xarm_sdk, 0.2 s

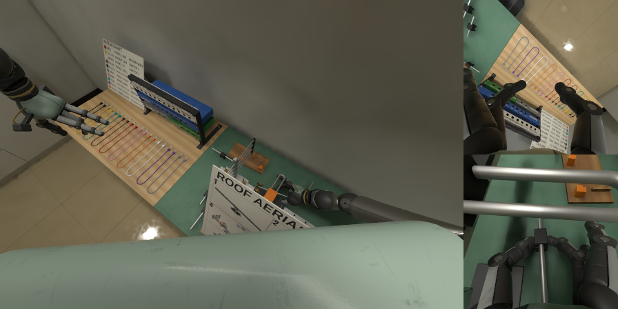R 384 -236 38, 41 58 -70, 84 -54 4, 15, tips 0 -17 144, 23 78 145, 0 16 145, -23 77 145. L 506 479 413, 0 0 -100, 1 100 0, 48, tips 0 33 145, 23 -103 129, 0 -32 146, -23 -102 129. Base. Camera 122 -4 846, 52 -4 -85, -7 -100 0
right.set_servo_cartesian([383.7, -236.1, 38.1, 176.4, -45.2, 60.1])
right.set_gripper_position(103)
right.move_thumb(0.0, -16.9, 143.9)
right.move_index(23.0, 77.8, 145.4)
right.move_middle(0.0, 16.0, 145.4)
right.move_ring(-23.0, 77.0, 145.2)
left.set_servo_cartesian([505.9, 479.4, 413.0, -179.9, 0.0, 179.2])
left.set_gripper_position(324)
left.move_thumb(0.0, 33.3, 145.0)
left.move_index(23.0, -102.6, 129.0)
left.move_middle(0.0, -32.4, 146.5)
left.move_ring(-23.0, -102.3, 129.2)
base.move(0.0, 0.0, 0.0)

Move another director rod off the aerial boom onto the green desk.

right.set_servo_cartesian([388.5, -238.9, 37.6, 176.5, -45.2, 55.4])
right.set_gripper_position(5)
right.move_thumb(0.0, 7.8, 131.5)
right.move_index(23.0, 77.5, 145.5)
right.move_middle(0.0, -20.4, 123.9)
right.move_ring(-23.0, 77.1, 145.2)
left.set_servo_cartesian([505.8, 479.3, 413.0, -179.9, 0.0, 179.3])
left.move_thumb(0.0, 34.0, 144.5)
left.move_middle(0.0, -33.1, 146.5)
left.move_ring(-23.0, -102.0, 129.6)
